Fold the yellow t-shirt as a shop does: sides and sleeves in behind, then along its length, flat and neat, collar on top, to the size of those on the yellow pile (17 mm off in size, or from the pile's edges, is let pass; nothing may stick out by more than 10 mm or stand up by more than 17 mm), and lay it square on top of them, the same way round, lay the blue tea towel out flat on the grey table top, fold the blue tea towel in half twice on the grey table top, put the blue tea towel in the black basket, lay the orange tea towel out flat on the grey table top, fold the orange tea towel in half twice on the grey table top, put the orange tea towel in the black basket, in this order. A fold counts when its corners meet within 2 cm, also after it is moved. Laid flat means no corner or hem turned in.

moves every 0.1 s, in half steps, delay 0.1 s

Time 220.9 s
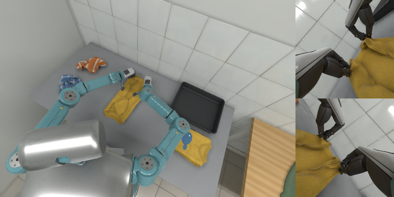C562 R514712397521588542503457590000t516541625i522553626m505548625e555683302 L483712413521588542430544443000t516461625i522448626m503453623e407660331

R480500511500494500500 L477500507500494500500 B500506486
R480500513500494500500 L475500508500494500500 B500507486
R478500515500494500500 L475500506500494500500e477496505 B500508485
R474500514500494500500 L471500508500494500500 B500508484
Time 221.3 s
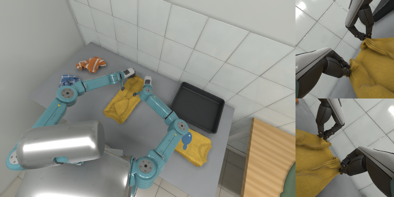C562 R515712398521588542502457590000t516541625i522553626m505548625e553683300 L483712413521588542430544443000t516461625i522448626m503453623e404661334

R474500514500494500500 L473500506500494500500 B500508483
R476500515500492500500 L471500508500492500500 B500508482
R473500516500492500500 L466500509500492500500 B500509481
R471500518502492500500 L467500507500492500500 B500509481
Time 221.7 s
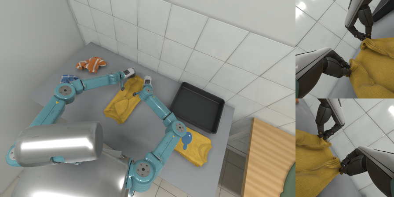C562 R515712397521588542502457590000t516541625i522553626m505548625e550684298 L483712413521588543430544443000t516461625i522448626m503453623e400661338

R469500518502492500500 L467500507500492500500 B500509480
R471500518500492500500 L466500509500492500500 B500510480
R469500518500492500500 L466500509500492500500 B500510479
R467500519500492500500e483492518 L462500511500492500500 B500510479
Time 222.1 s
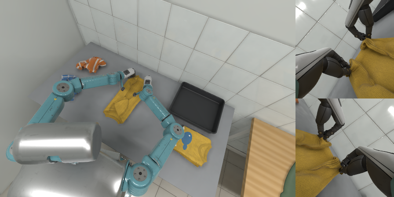C562 R515712397521588542502457590000t516541625i522553626m505548625e546684295 L484712413521588543430544444000t516461625i522448626m503453623e397662342

R467500519500490500500 L462500511500490500500 B500511478
R469500520500490500500 L462500511500490500500 B500511477
R465500521500490500500 L460500510500490500500 B501511477
R467500521500492500500 L460500510500490500500e471494504 B501511477
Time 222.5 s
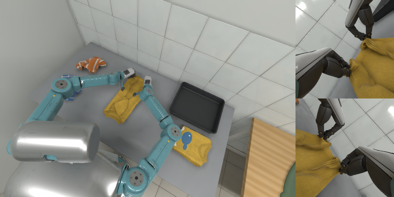C562 R515712397521588542502457590000t516541625i522553626m505548625e543683292 L483712413521588543430544443000t516461625i522448626m503453623e393663347

R465500521500492500500 L460502510500490500500e471494504 B500511477
R465500519500490500500 L460500510500492500500 B500512476
R465500521500490500500 L458500508500490502500 B500512476
R464500523500490500500 L458502512500490502500 B500512476
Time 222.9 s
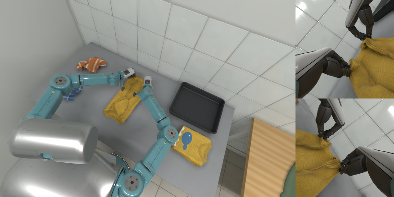C562 R515712397521588542503457590000t516541625i522553626m505548625e538682290 L484712413521588543430544444000t516461625i522448626m503453623e391662352

R463498521500490502500 L458500510500490500500 B500511476
R465498521500490500500 L458500510500490500500 B500511475
R464500523500490500500 L460500510500490500500 B500512475
R462502523500490500500 L458500512500490500500 B500512475
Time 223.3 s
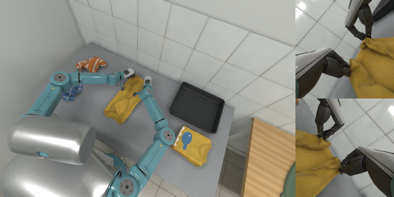C562 R515712397521588542503457590000t516541625i522553626m505548625e532681288 L483712413521588543430544444000t516461625i522448626m503453623e389663358

R463500521502490500500 L458500512500490500500 B500512476
R465500521502490500500 L460500510500490500500 B500512476
R465500521500490500500e481488519 L458500510500490500500e471494504 B500512476
R465500521500490500500 L458500512500490500500 B501511476
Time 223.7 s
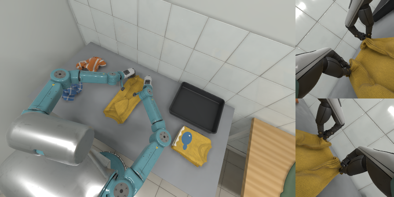C562 R515712397521588542503456590000t516541625i522553626m505548625e527681286 L484712413521588543430544444000t516461625i522448626m503453623e387664363

R465500521500490500500 L460498510500490500500 B501511476
R465500521500490500500 L460502510500490500500 B500511476
R465498521500490500500 L460500510500490500500 B500511476
R465498521500492500500 L460500510500490500500 B500511477
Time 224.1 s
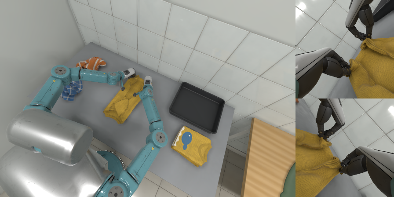C562 R515712397521588542502457590000t516541625i522553626m505548625e522679284 L484712413521588543430544444000t516461625i522448626m503453623e386663369

R469502520500492500500 L464500511500492502500 B500511478
R469502520500490500500 L462500511500492502500 B500511478
R467500519500490500500 L462500509500492500500e473494502 B500511478
R469500520500492500500 L464502509500490500500 B500510479
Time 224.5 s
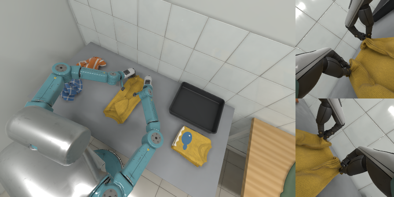C562 R515712397521588542503457590000t516541625i522553626m505548625e516678283 L484712413521588543430544444000t516461625i522448626m503453623e385663374

R469500518500492500500 L466500509500490500500 B500510479
R471500516500492500500 L466500509500492500500 B500510480
R473498518500492500500 L466500509500492500500 B500509481
R471498518500492500500 L469500507500492500500 B500509482
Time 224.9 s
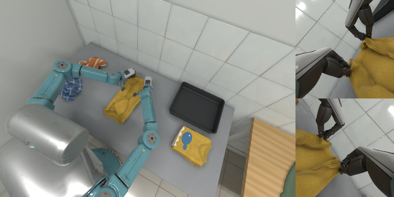C562 R515712397521588542503457590000t516541625i522553626m505548625e511677283 L484712413521588543430544444000t516461625i522448626m503453623e385663379

R473500516500494500500 L471500508500492500500 B500509482
R476502515500494500500 L471500508500494500500 B500508482
R476500515500494500500 L473500508500494500500 B500507483
R478500513500494500500 L475500506500494500500 B500507485
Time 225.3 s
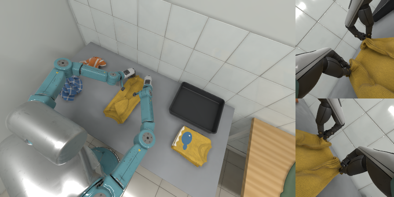C562 R515712397521588542503457590000t516541625i522553626m505548625e506676283 L484712413521588543430544444000t516461625i522448626m503453623e385663382

R478500513500494500500 L475500506500494500500 B500507486
R480500513500494500500 L475500506500494500500e486492502 B500507486
R482500512500494500500 L479500507500494502500 B500507487
R484500512500496500500 L481500505500496502500 B500506488
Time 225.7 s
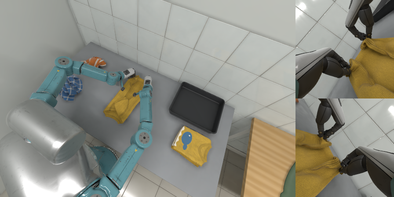C562 R515712397521588542503457590000t516541625i522553626m505548625e502675283 L484712413521588543430544444000t516461625i522448626m503453623e385663386

R482498512500496500500 L481500505500496500500 B500505489
R485498508500496500500 L481500505500496500500 B500505490
R487500508 L485500504500496500500 B500504491
R489500508500498500500 L487500504500496500500 B500504492
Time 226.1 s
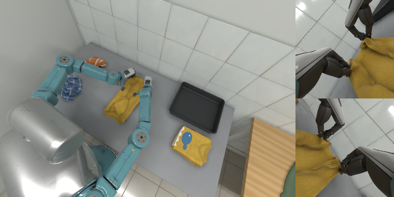C562 R515712397521588542503457590000t516541625i522553626m505548625e499674284 L484712413521588543430544444000t516461625i522448626m503453623e386662388

R491500507500496500500 L488500502 B500504492
R491500505 L490500502500498500500 B500503493
R493500505 L492500503500498500500 B500502495
R495500503500498500500 L494500501500498500500 B500502496
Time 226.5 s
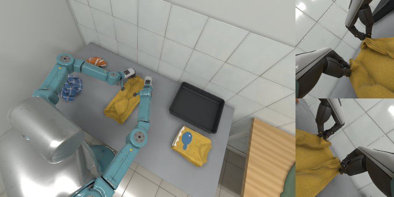C562 R515712397521588542503457590000t516541625i522553626m505548625e496674284 L484712413521588542430544444000t516461625i522448626m503453623e386662390

R495500503
L498500502 B500501498
L498500502
R500500500
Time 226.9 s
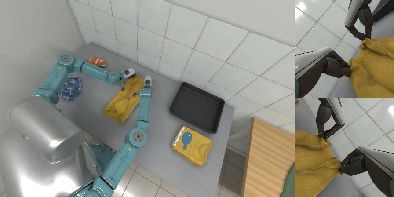C562 R515712397521588542503457590000t516541625i522553626m505548625e495673284 L484712413521588542430544444000t516461625i522448626m503453623e386662391

hold
hold
L502500500
R502500498500502500500 L504500501500502500500
R505498495500504500500 L506498499500504500500
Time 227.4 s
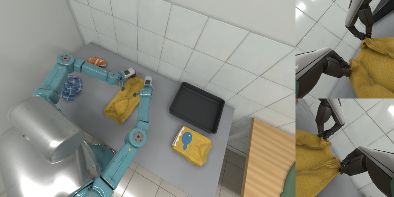C562 R515712397521588542503457590000t516541625i522553626m505548625e495673284 L484712413521588542430544444000t516461625i522448626m503453623e386662391

R507498491500506502500e518492490 L510498498500506500500
R510498487500510502500 L516498498498510500500
R512498486498512502500 L521496497498512502500
R517498480498514502500 L525496496498514502500
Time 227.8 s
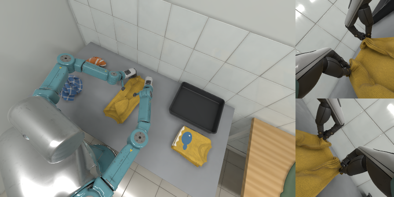C562 R517712395523589541507457590000t516541625i522553626m505548625e498673282 L486712412523588541427544447000t516461625i522448626m503453623e387662391

R520496477498516502500 L531496494498516502500
R522496473498520502500e527498480 L536496491498520502500
R523496469498522502500e527492480 L538496489498522502500
R523498465498524502500e525494479 L539498485498522502500
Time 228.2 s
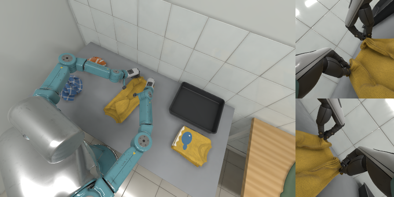C562 R521711390526590536519459589000t516541625i522553626m505548625e503673279 L493711411526589537421542456000t516461625i522447626m503453623e390661390

R524498463498524502500e523500479 L539498482498522502500
R524500461498522502500e524504477 L540500478498522502500
R524500461498522502500e522504477 L542500478498522502500
R520500459498522502500e519502479 L542500476498522502500
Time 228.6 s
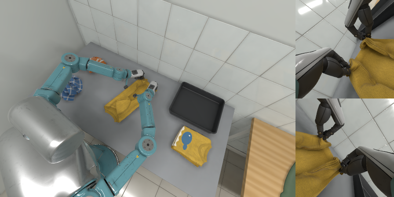C562 R525711383530590531532460586000t516541625i522553626m505548625e509673274 L500711408530590531415540467000t516461625i522447626m503454623e395660390

R520500459497522504500 L540500476498522502500
R518500458497522504500 L538500475498522502500
R516502458498520502500 L538500473498520502500
R514500458498520502500 L537500471498520502500
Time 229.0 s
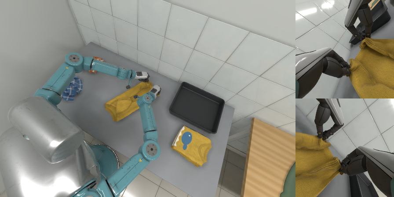C562 R530711374533591525546462580000t516541625i522553626m505548625e513674269 L509711402533591524410538480000t516461625i522447626m503454623e402657388

R515500456497522504500 L535500469498522502500e543468484
R511500455497522504500 L533500467500522502500
R511500455498522502500 L532498464499522504500
R506500458500520502500 L530500464497520504500
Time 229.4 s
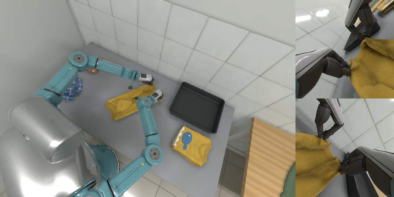C562 R533711363535592517560464571000t516541625i522553626m505548625e516675265 L518711395535592517407536496000t516460625i522447626m503454623e411651385

R506500460500520502500 L527500468498518502500
R504500460498518502500e508496487 L524498471500516500500e562444447
R504498460498518502500 L524492473502516502500e542476464
R502496460499520504500 L521498465499520504500e525500479
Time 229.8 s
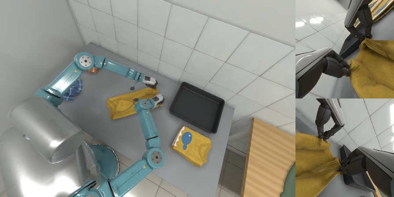C562 R535711355536593513569465563000t516541625i522553626m505548624e518675261 L524711388536593512407535508000t516460625i522448626m503454623e424638375

R501496456499522504500 L522498461499520504500e527504482
R499494453498522502500 L522496459497520504500e525506481
R495494455498522502500 L521496457499520504500e521504481
R492492456499522504500 L518494458500522502500e521506483
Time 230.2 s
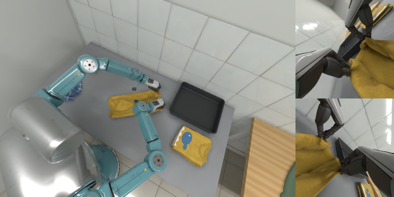C562 R535710346535593507579467552000t516541625i522553626m505547624e520676258 L529710380535593507408533521000t516460625i522448626m503454623e430639370

R490494456499522504500 L517492456500522502500e523506483
R488492456499520504500 L515492456499520504500e518506485
R486492456499520504500 L513490455499520504500e516508488
R486490456500522502500 L511488455500522502500
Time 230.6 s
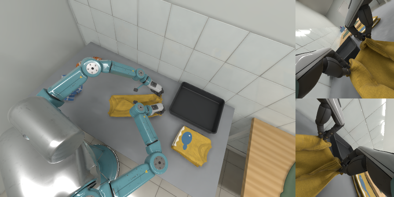C562 R533708335533594501587469538000t516541625i522553626m505547624e521676256 L533709369533594501412531537000t516460625i522448626m503454623e434640367

R484490457498522502500 L509490455500522502500
R480488461499520504500e508472501 L507488454500520502500e512506488
R480488461499520504500e516422502 L504488456500520502500e509506493
R480486461499520504500e514400502 L502488458499520504500e507506493
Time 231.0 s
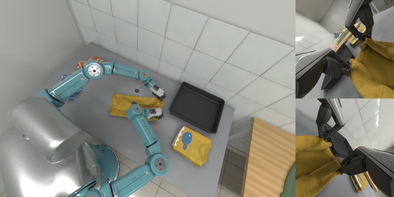C562 R529706325531595496593471524000t516541625i522553626m505547624e522675255 L535706359531595496419529550000t516460625i522448626m503454623e437641364

R480486461499520504500e506408503 L501488456499520504500e507504493
R479488463499520504500e499424504 L498488457500518502500e505502495
R481488467500518502500e495438503 L497490463500516502500e505502497
R482490473500514502500e493450503 L497490467502514502500e503502496
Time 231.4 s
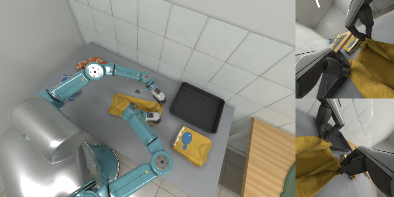C562 R525704317528596492596473511000t516541625i522553626m505547624e524656256 L535704350528596491426527561000t516460625i522448626m503454623e439642362

R483492477499512504500e493462503 L498492473502512502500
R484492484500510502500e493470505 L497492477500508502500
R490494488500508502500e495480503 L496496483500506500500
R493496491e498484500 L498496488500506500500e497506504
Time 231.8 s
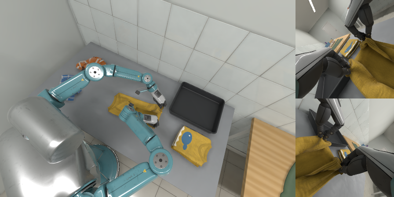C562 R521702312526596490596474502000t516541625i522553626m505547624e522647257 L534702344526596490431526568000t516460625i522448626m503454623e439642361

R495498493500502502500e498484498 L499496494
R498498498500502500500e498488500
Re498494502 L500500500
R500500500
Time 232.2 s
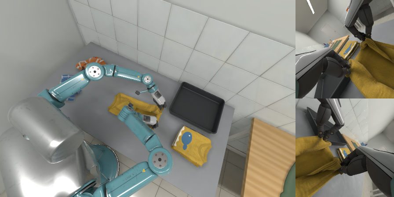C562 R520701310525596489597475500000t516541625i522553626m505547624e522644257 L533701342525596489433526570000t516460625i522448626m503454623e439642362

hold
hold
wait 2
B502497499
B506488497
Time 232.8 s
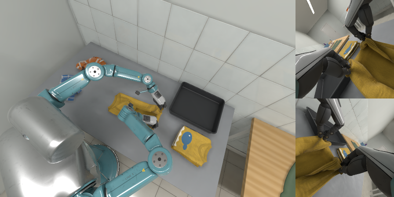C562 R520701310525596489597474499000t516541625i522553626m505547624e522643257 L534701342525596489433526570000t516460625i522448626m503454623e439642362

L502500498 B512476493
B519464489
B524455487
Lm502509495 B526449486
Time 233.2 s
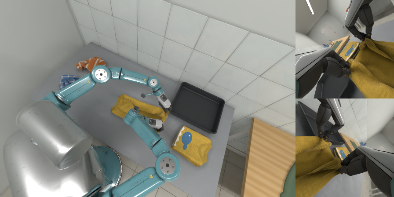C562 R530701303525596488597474497000t516541625i522553626m505547624e531643250 L545701335525596488434526571000t516460625i522448626m503454623e451642356

B526447485
B526449485
B524454486
B519462489
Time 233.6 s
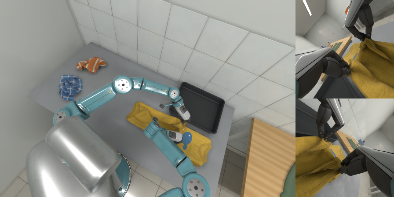C562 R556701286525596487596474493000t516541625i522554626m505547624e555643233 L572701317524596488438525574000t516460625i522448626m503454623e479642343

B514473492
B508485496
hold
hold
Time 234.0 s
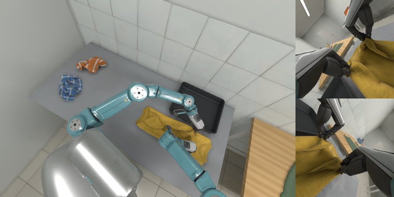C562 R571701276524596487596475490000t517541625i522554626m505547624e567643223 L588701306524596487439525575000t516460625i522448626m504454623e495642334

hold
hold
hold
hold
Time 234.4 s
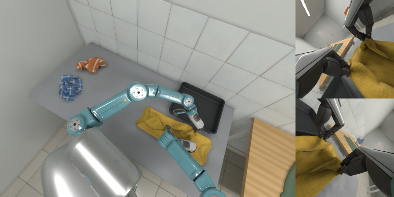C562 R570701276524596487596474490000t517541625i522554626m505547624e567643223 L587701307524596487439526575000t516460625i522448626m504454623e495642335

hold
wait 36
R498500502 L498500500
R496500501 L496500501 B501498500
R493500503 L493500503 B502496501
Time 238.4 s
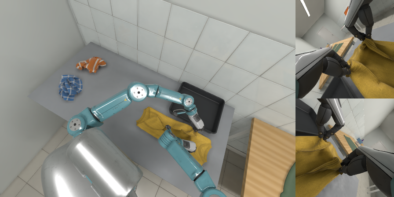C562 R570701276524596487596474490000t517541625i522554626m505547624e567643223 L587701307524596487439526575000t516460625i522448626m504454623e495642335

R492500503 L491500505 B503495501
R487500504 L489500506 B503493501
R485500508 L485500506500502500500 B504492502
R483502508500502500500e489492519 L485500506 B504491502
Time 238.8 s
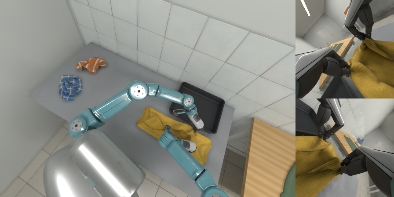C562 R570701276524596487596474491000t516541625i522554626m505547624e569644224 L587701307524596487439526575000t516460625i522448626m504454623e495641336

R480502509e487488520 L483500508 B505490502
R478500509e487486518 L480500509 B506488503
R478498509e487490518 L478500509 B506487503
R478500511e487494520 L478502509500502500500 B506487502
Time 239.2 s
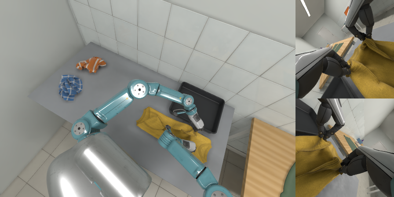C562 R570701276525596487596474491000t516541625i522554626m505547624e571642226 L587701307524596487439526575000t516460625i522448626m504454623e495639337

R474500510500502500500e485492522 L476498511 B507487502
R474500510e485490520 L474500510 B507486503
R474498510e483492522 L474500510500502502500 B507486503
R474500510500502502500e483494522 L474500510 B507486503
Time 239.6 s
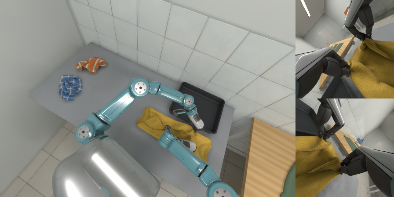C562 R570701276525596487596474491000t516541625i522554626m505547624e573640228 L587701307525596487439526575000t516460625i522448626m504454623e496637338

R474500512e483496522 L476500511 B507486503
R474502512e483494520 L476502513500502500500 B507486503
R474500510e481494521 L476500511 B507486503
R476500511500502500500e481492519 L476498509 B507487503
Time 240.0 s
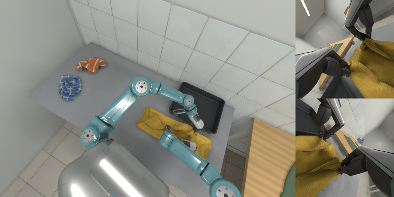C562 R570701276524596487596475491000t516541625i522554626m505547624e575639230 L587701307524596487440526575000t516460625i522448626m504454623e497636338

R478500509 L478500509 B506488503
R478498509 L480500509 B505488502
R481500507 L483500508500502500500 B505489502
R485500508e486494512 L485500506 B505491502
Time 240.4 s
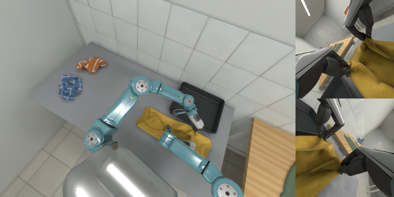C562 R570701276524596487596475491000t516541625i522554626m505547624e577638232 L587701307524596487439526575000t516460625i522448626m504454623e497635338

R485500508 L487500506 B504492502
R485500506 L487500506 B503493501
R490500502500502500500 L490500502 B502495501
R493500503 L493500503 B502497501
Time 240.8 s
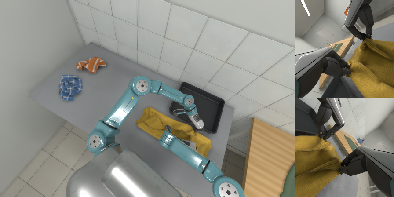C562 R570701276524596487596475491000t516541625i522554626m505547624e578638233 L587701306524596487439526575000t516460625i522448626m504454623e498634338

B502498500
hold
hold
hold
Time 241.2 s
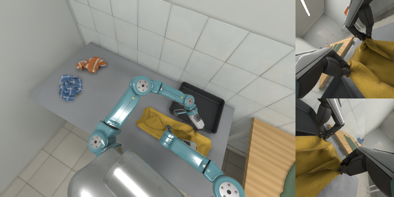C562 R571701276524596487596475490000t516541625i522554626m505547624e579638233 L587701307524596487439525575000t516460625i522448626m504454623e498634338

hold
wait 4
R502500498 L502500498
R504500499 L505500497
R509502495498500498500 L511502496498500498500
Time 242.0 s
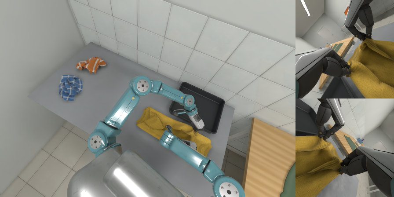C562 R571701276524596487596475490000t516541625i522554626m505547624e579638233 L587701307524596487439526575000t516460625i522448626m504454623e498634338

R513504492499500496500 L515504492499502496500
R518506490499500496500 L518506490499502496500
R518506490499502496500 L518506490499500496500
R518508490497502495500 L518508490497500495500
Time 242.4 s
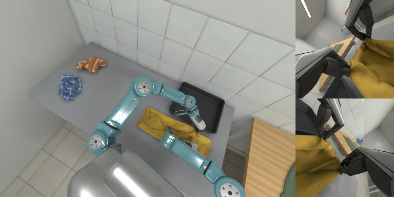C562 R573702275526595486596472490000t516541625i522554626m505547624e580638232 L590702305526595486440528575000t516460625i522448626m504454623e500636337

R518510490497500495500 L520510491497502495500
R520510491497500495500 L520510491499502496500
R518510490 L518510488499500496500
R516512490499500496500 L518510490499500496500
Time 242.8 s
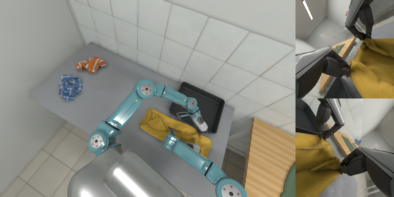C562 R577704273529594484595469490000t516541625i522554626m505547624e581639231 L594704303529594484442531575000t516460625i522448626m504454623e503640336

R516514490 L516514490499500496500
R517516492498500498500 L516516490
R517518492498500498500 L516518490498500498500
R515518492 L515518492498500498500
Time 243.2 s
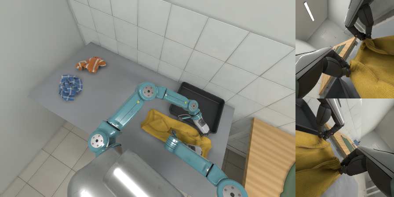C562 R581707271531593483594467491000t516541625i522554626m505547624e583640230 L598707301531593483442533575000t516460625i522448626m504454623e506644335

R511516494498500498500 L513518494498500498500
R509510495 L509512495
R505506497 L505506497
R502504498 L502502498
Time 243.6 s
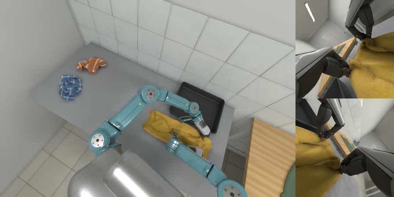C562 R584710269532593482593466491000t516541625i522554626m505547624e584642229 L601710299532593482443534575000t516460625i522448626m504454623e508647334

hold
hold
hold
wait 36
R500500500502500502500e496486499 L502502500502500502500
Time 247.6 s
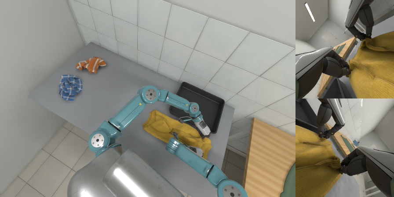C562 R584710269532593482593466491000t516541625i522554626m505547624e584642229 L601710299532593482443534575000t516460625i522448626m504454623e508648334

R502500498503500505500e499482496 L502502500503500505500
R505502497505500509500e504480488 L504502499505500509500
R507504497508502513500 L507504497506500513500
R507502497510502516500 L507502495508502515500
